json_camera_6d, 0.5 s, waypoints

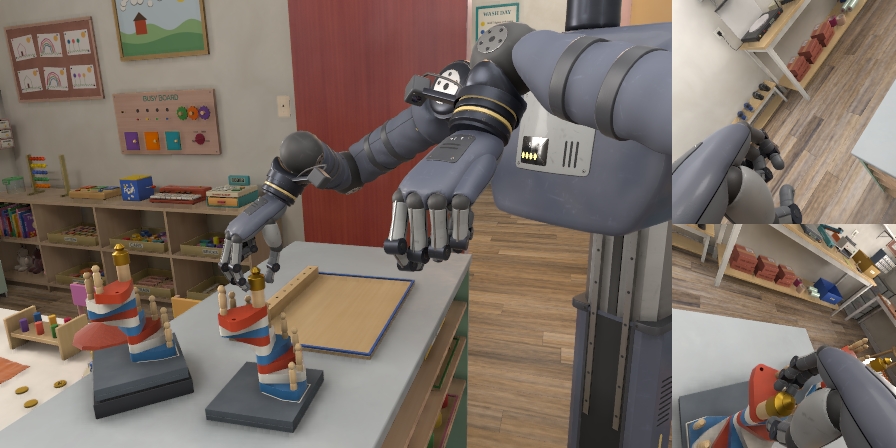R -131 90 879, 5 96 27, -88 17 -44, 28, tips 14 26 124, 24 69 125, 5 69 125, -10 42 56, -22 41 51. L 93 45 526, 5 96 27, 74 -21 63, 9, tips 18 -30 106, 18 -64 107, 7 -44 74, -10 -40 66, -22 -39 59. Base. Camera 541, -5 -96 -26
{"right": {"position": [-0.131, 0.090, 0.879], "rotation": [0.471, 0.213, -0.856, -0.881, 0.173, -0.441], "gripper": 0.028, "thumb": [0.014, 0.026, 0.124], "index": [0.024, 0.069, 0.125], "middle": [0.005, 0.069, 0.125], "ring": [-0.010, 0.042, 0.056], "little": [-0.022, 0.041, 0.051]}, "left": {"position": [0.093, 0.045, 0.526], "rotation": [-0.668, -0.167, 0.725, 0.742, -0.214, 0.635], "gripper": 0.009, "thumb": [0.018, -0.030, 0.106], "index": [0.018, -0.064, 0.107], "middle": [0.007, -0.044, 0.074], "ring": [-0.010, -0.040, 0.066], "little": [-0.022, -0.039, 0.059]}, "base": [0.000, 0.000, 0.000]}

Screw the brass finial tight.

{"right": {"position": [-0.132, 0.090, 0.880], "rotation": [0.984, -0.008, -0.176, -0.167, 0.277, -0.946], "gripper": 0.032, "thumb": [0.015, 0.023, 0.124], "index": [0.024, 0.070, 0.125], "middle": [0.006, 0.070, 0.126], "ring": [-0.010, 0.041, 0.064], "little": [-0.022, 0.040, 0.057]}, "left": {"position": [0.093, 0.045, 0.526], "rotation": [-0.668, -0.166, 0.725, 0.742, -0.214, 0.635], "gripper": 0.009, "thumb": [0.018, -0.029, 0.106], "index": [0.018, -0.064, 0.107], "middle": [0.007, -0.044, 0.074], "ring": [-0.010, -0.040, 0.066], "little": [-0.021, -0.040, 0.059]}, "base": [0.000, 0.000, 0.000]}
